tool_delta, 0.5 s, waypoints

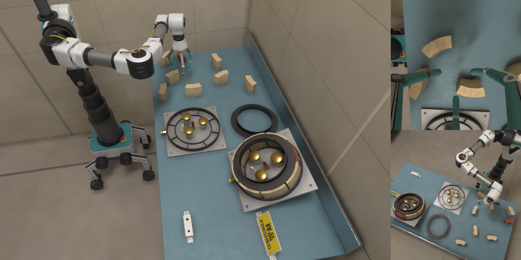R -113 940 1196, 0 100 1, 95 0 -31, 71, tips 0 -42 199, 36 21 199, -36 21 199. Base. Camera 1086, -3 78 62, 100 4 0

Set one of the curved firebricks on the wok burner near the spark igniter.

R468558514499499586501t500500500i500500500m500500500 B500500500
